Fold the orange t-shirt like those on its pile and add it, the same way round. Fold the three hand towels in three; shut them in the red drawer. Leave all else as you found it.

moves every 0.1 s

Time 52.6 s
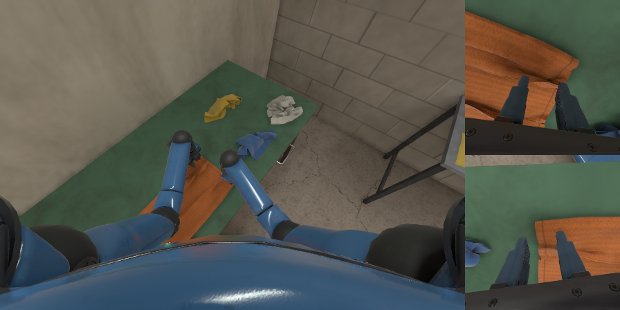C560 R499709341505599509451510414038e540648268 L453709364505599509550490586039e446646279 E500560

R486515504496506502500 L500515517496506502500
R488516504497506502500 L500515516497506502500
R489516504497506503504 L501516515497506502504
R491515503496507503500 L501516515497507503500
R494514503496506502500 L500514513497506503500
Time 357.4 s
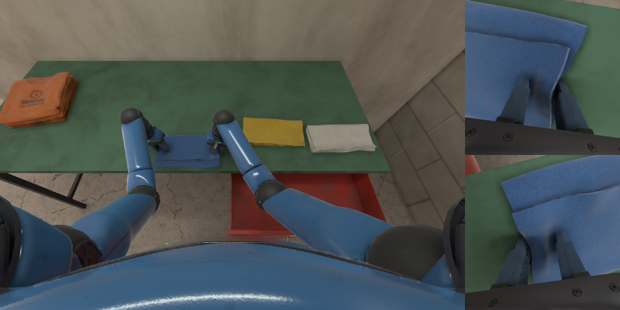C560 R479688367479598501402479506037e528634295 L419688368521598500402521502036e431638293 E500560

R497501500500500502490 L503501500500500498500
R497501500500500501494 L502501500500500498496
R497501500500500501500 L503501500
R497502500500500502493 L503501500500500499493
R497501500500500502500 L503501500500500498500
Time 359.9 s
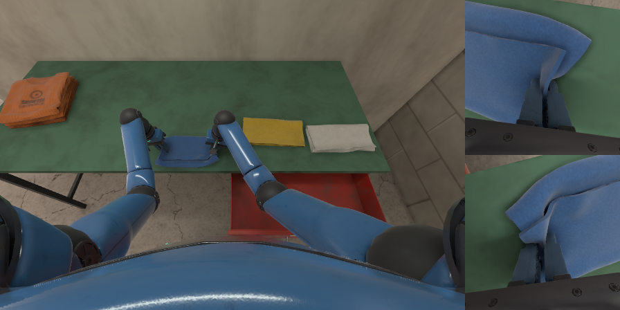C560 R477688367474596502404474507012e529635295 L422688368526596499404526503010e430638293 E500560

R501490499501499501500 L499490500502499499500
R501487499502500501500 L499486500502500498500
R501485500503500501500 L499485500502500498500
R501484500503500501500 L499485500502499498500
R502485499502500502500 L499485499502499498500
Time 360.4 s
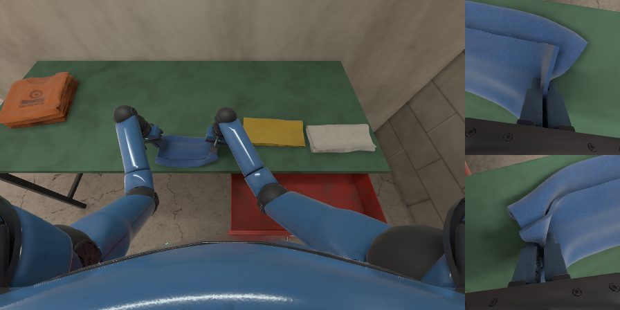C560 R477681367472596506404471505012e530636293 L422681368529596503404529503009e430639292 E500560

R502486500502500502500 L499485500502500498500
R501487500502500501500 L499486500502500499500
R501492500 L498491500
L499497500501500500500
hold
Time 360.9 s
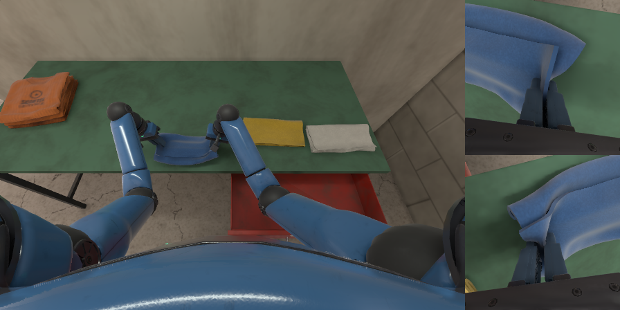C560 R477676367469595509405469505012e531637292 L421676368531595506405531503009e429639292 E500560

hold
hold
R501494497503499500500 L499494497502500499500
R502489494505499501500 L499488494504499498500
R503487491505499501500 L499487491506499498500
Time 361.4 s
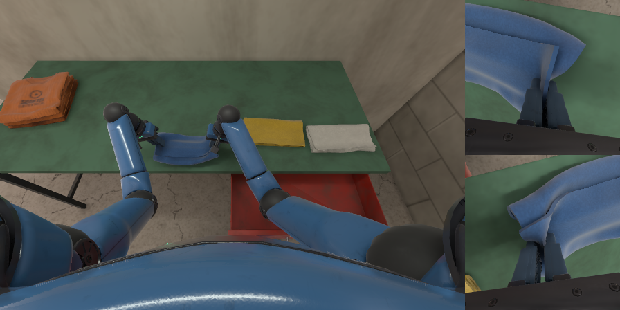C560 R478673365468594513405468503012e531638290 L421673367533594510406533504009e429640290 E500560

R504489490505499501500 L499488490506499499500
R505492489505499501500 L500492489505499499500
R507495489505499501500 L500494489505499499500
R510498487504499500500 L503497487
R514500485 L506499485502499500500
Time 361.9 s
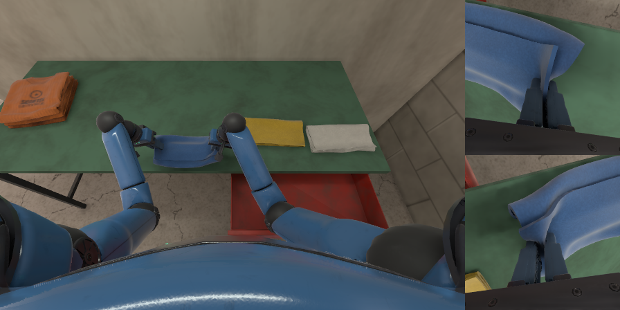C560 R480669360466592520406465499012e535643282 L423670361535592518406534505009e431644282 E500560

R519501483501499499500 L512500483502499500500
R525501482501499499500 L518500481
R530501480501500499500 L523500479501500501500
R532501479501500499500 L527500478502499501500
R535502479501499498500 L529500478
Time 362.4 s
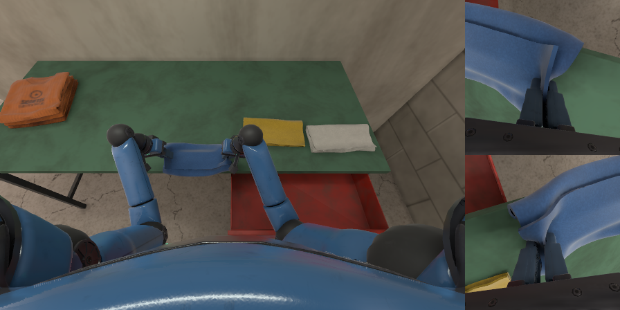C560 R494670349465591522407464497013e543648270 L436670349535591521406535505009e438648269 E500560

R536502479501499498500 L531500478501499501500
R536502479501500498500 L531501478502499501500
R535503479501500498500 L530501479
R534503480 L529502480
R534503481 L529502481
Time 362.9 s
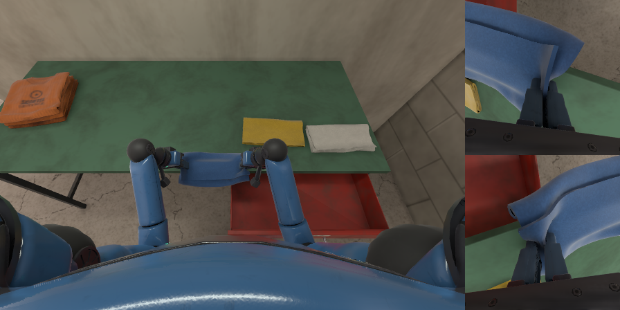C560 R511671338465591524406465496013e551650255 L453671338534591523406534505009e444651254 E500560

R535504482499500499500 L529503481499500500500
R536505482 L530504481
R537506482499500498500 L531505482
R538507481 L533506482499500501500
R539507481499500498500 L534506481
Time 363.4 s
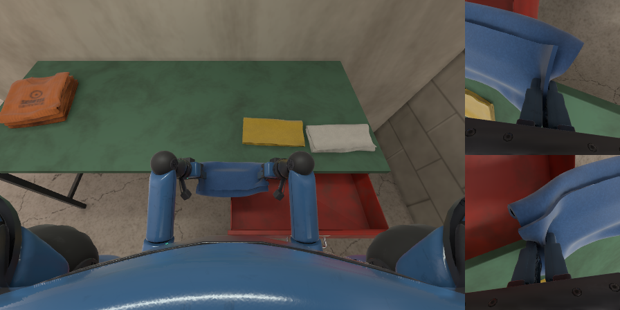C560 R528673329465591523406465497013e553650242 L470674329535591522406534504009e444650242 E500560

R539507482 L534507481
R540508482499499498500 L535508482499500500500
R541509482 L536508482
R543510483499500498500 L538508482
R540509484 L535508484
